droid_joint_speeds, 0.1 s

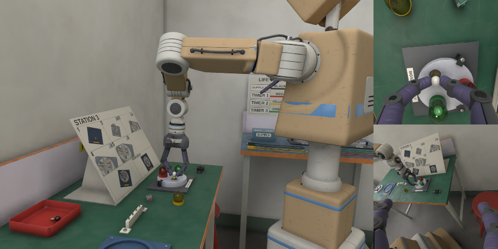R joints 48 74 -14 137 -59 19 -142, 349 -200 366, 38 78 -50, 67 -60 -44, 126, tips 0 -74 146, 0 74 147. L joints 99 43 -123 100 -62 -2 -2, 385 344 57, 3 3 -100, 85 53 4, 8, tips 0 12 145, 0 -12 146. Torso joints 529. Base. Camera -322 958 395, 71 -68 -17, -69 -73 1

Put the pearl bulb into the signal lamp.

[-0.01, 0.00, 0.00, 0.00, 0.01, 0.00, 0.00, 0.00, 0.000, 0.000, 0.000, 0.000, 0.000, 0.000, -0.09, 0.12, 0.20, 0.00, -0.09, -0.01, -2.30, 1.00, 0.000, 0.000, 0.000, 0.000, 0.000, 0.000, 0.002, 0.000, 0.000, 0.00]
